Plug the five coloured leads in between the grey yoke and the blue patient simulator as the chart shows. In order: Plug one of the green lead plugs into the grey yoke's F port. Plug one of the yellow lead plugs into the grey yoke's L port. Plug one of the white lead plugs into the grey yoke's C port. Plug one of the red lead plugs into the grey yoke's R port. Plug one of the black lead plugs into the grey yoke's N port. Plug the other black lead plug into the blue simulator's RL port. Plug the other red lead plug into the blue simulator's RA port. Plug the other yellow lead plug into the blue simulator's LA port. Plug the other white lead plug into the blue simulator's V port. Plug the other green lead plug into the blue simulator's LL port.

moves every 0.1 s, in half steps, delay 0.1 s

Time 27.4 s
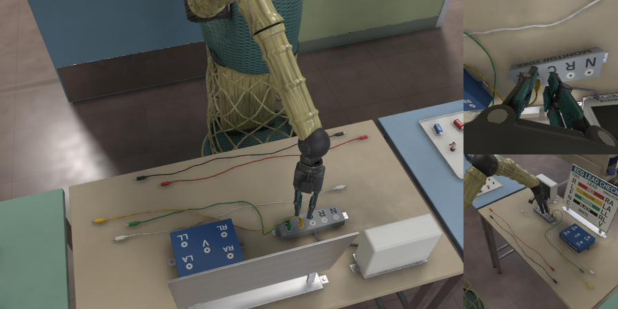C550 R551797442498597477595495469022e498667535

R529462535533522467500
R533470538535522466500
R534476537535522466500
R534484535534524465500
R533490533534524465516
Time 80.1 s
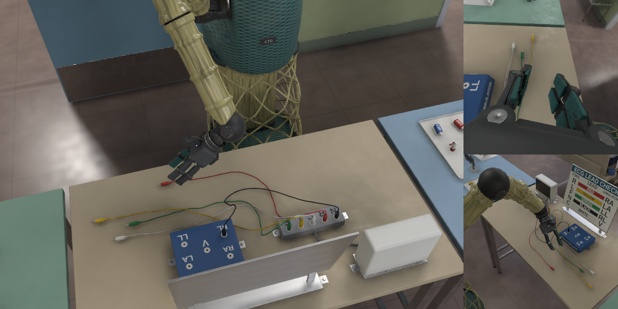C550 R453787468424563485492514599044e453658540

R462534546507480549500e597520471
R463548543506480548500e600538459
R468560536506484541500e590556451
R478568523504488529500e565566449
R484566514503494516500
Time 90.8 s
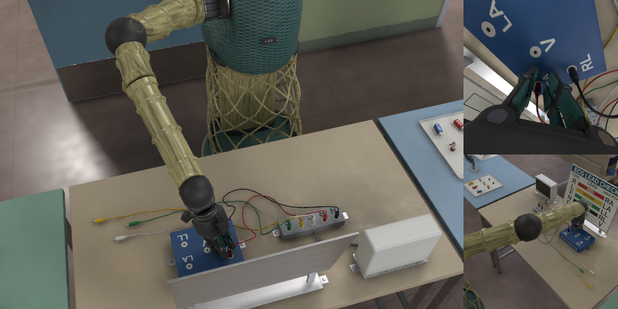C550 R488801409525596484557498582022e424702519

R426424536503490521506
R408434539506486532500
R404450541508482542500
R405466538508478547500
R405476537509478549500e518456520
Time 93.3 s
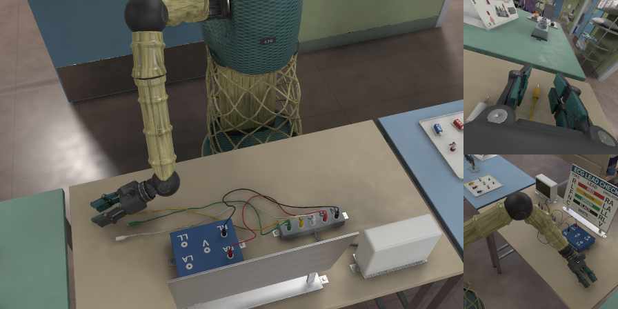C550 R394809443410536477476500597044e442686521

hold
hold
R503500501500502500487
R504502500500506500500
R506506499500508500476
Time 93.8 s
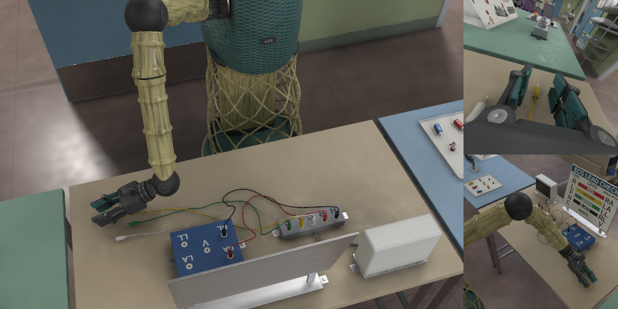C550 R394809444409536479478500597032e442687521

R504508498
R500508500
R501510502
R501510502
R502510499
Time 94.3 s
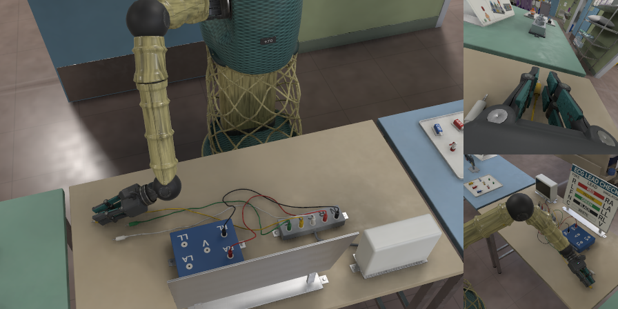C550 R395812443409536481480500598018e443689519

R500510500
R501498502
hold
hold
hold
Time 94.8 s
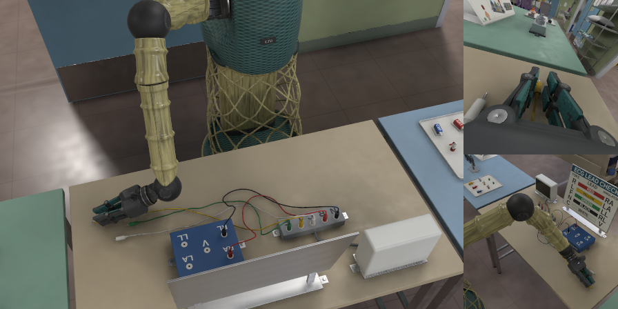C550 R394812443409536481480500598018e443689519

hold
hold
R500500500500500500482
R500502500
hold
hold
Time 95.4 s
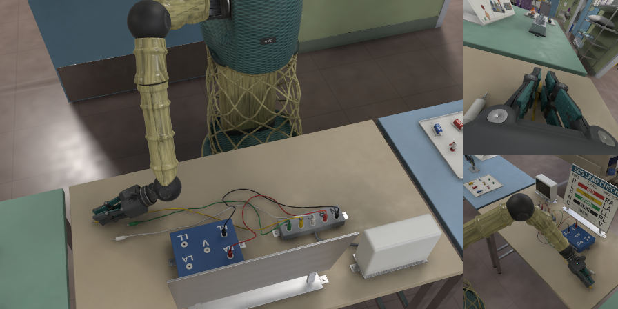C550 R394812443409536481480500598011e443690519

hold
hold
R505478498
R515452493499500498500
R534424482496506486500e484448533
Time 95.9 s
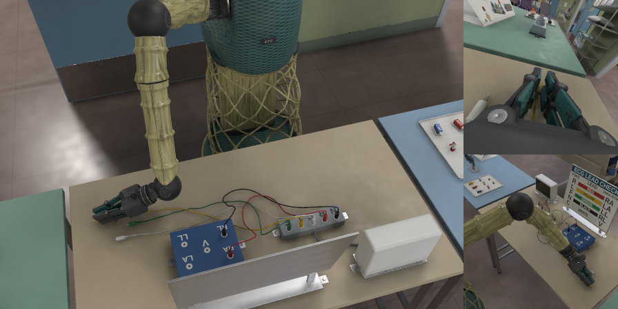C550 R396808442409537481479500598011e444686521

R553412472494512472500e464444542
R560416462493516461500e454452543
R561432459491518456500e448470537
R562446457491518451500e443486530
R559454460490518450500e443498524
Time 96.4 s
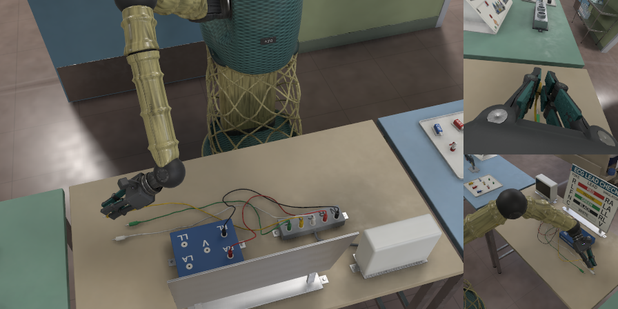C550 R411788433425565489496512599011e432676531

R557458461490520450500e442508517
R553466463490520450500
R553472463489520448500
R552478463489520448500
R552482465490520450500
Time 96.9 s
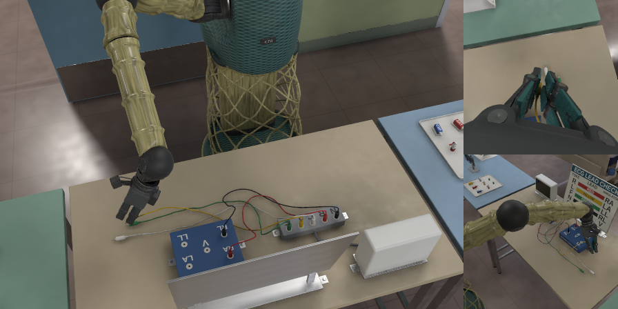C550 R426780423460592493522517596011e419680534

R554486464489520448500e450540501
R556492464489520448500e449544499
R556498464489520448500e453546499
R562506463489520448500e460550494
R568512461490520450500
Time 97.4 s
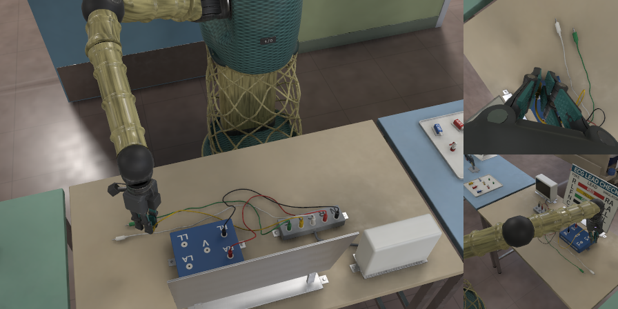C550 R439778414500599488544511589011e410688533

R575526457490520454500
R580540455490516458500
R569556462493510475500
R549562473
R529556487
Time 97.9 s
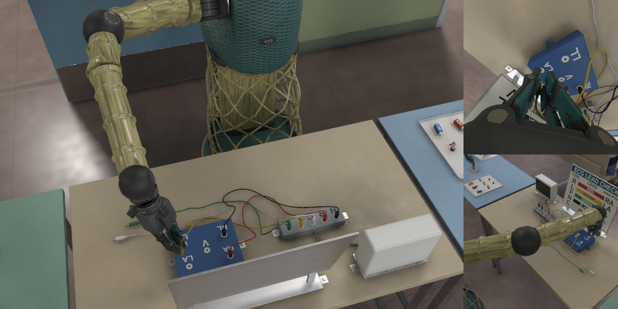C550 R459790402529593479557500582011e410703526

R514542496
R503522501
R498508501
hold
R503500501
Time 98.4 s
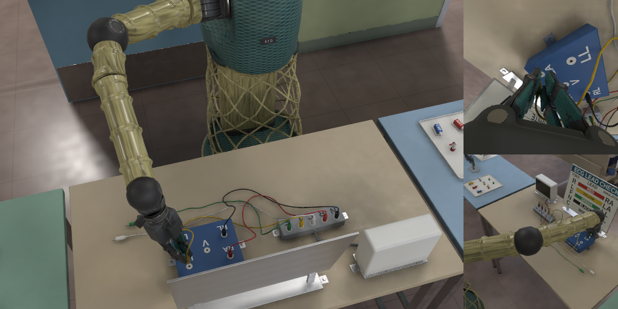C550 R460795401529593479557501582011e411706524

hold
R501500502
hold
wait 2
R501504502502500499500
R499510503504500498500
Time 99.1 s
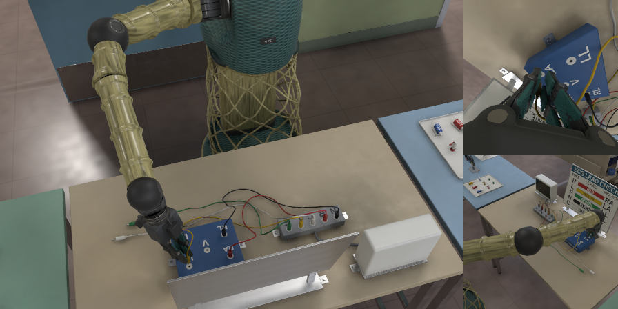C550 R460796401530593479557500582011e411706524

R499514503
R500514500
R503512501
R503512501e495514498
R501512502e493514499
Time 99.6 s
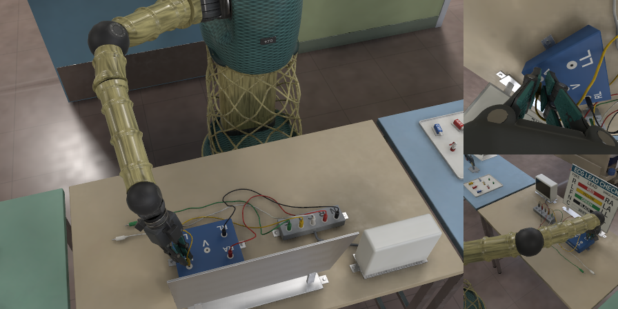C550 R460800401530593480557499582011e411709523

R500512500e497508499
R501510502e501504497
Re503502497
hold
hold
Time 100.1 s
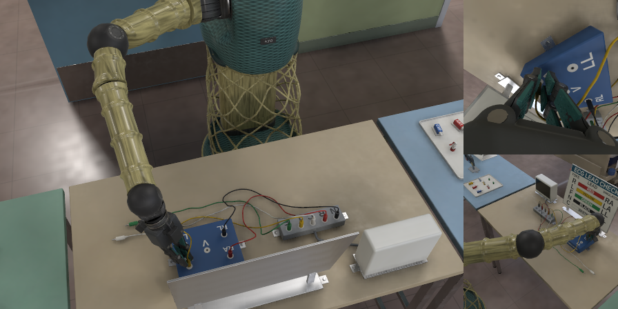C550 R460801402530593480557499582011e410710523

R502508499
R502514499
R503518501
R503520501
R502520499
R502520499
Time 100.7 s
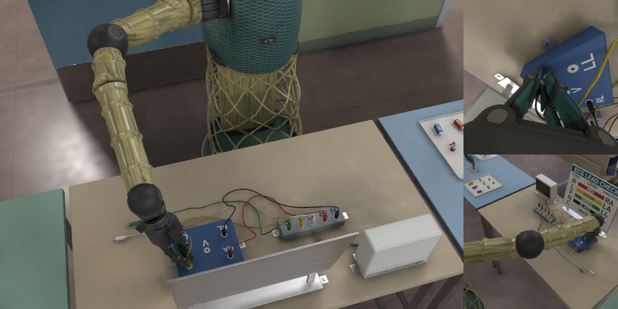C550 R460802402531593479557499582011e410711523

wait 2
R501516502
R501518502
hold
R501516502
R501506502
R501498502
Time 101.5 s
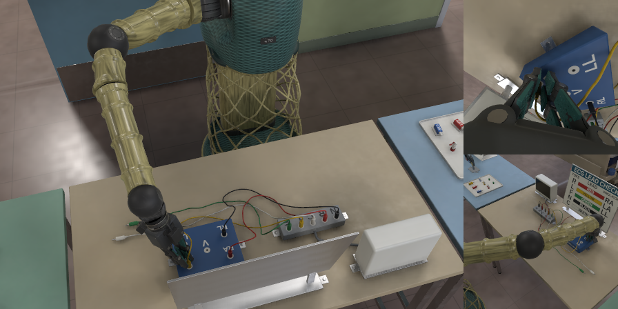C550 R460803401531593479557499582011e410711523

R501494502
hold
hold
R503496501500500500511
hold
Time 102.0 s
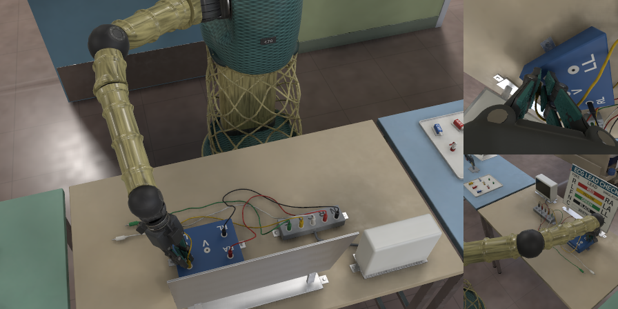C550 R460803401530593480557499582011e410710522

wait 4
R501500502
hold
hold
hold
R494476505
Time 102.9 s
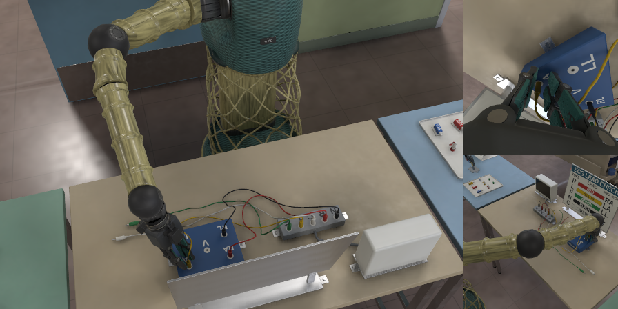C550 R460803402530593480557499582022e410710523

R485452511499498503500
R471440522501490517500
R459442532505484535506
R458454532505480546500
R457464531504480549500
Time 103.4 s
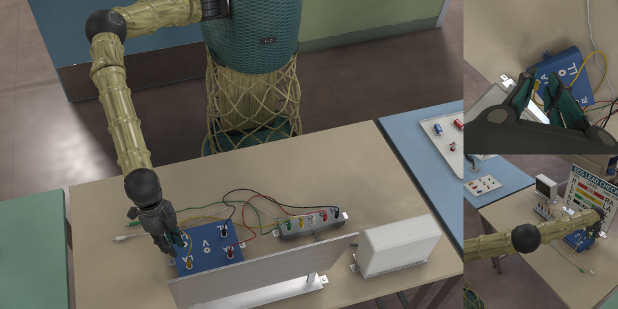C550 R453790407516597484550506586022e410701526

R452476530505480550500e540448506
R451484529508478551500
R453490528507478549500
R455490527505478550516
R454496530506480552500
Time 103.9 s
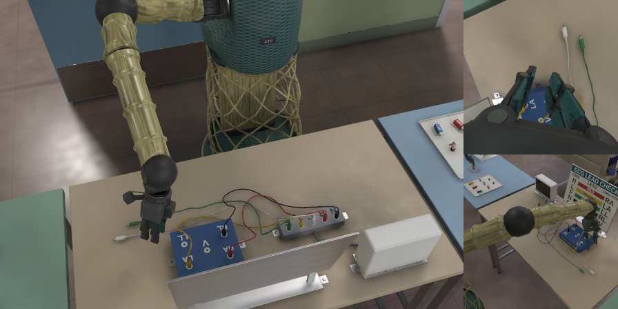C550 R439785415471595487523520595040e423684529

R456500529506480552500e555466499
R457506526505478550500
R456508524505478550500
R456512524505478550500
R460518523505480550500e565490488
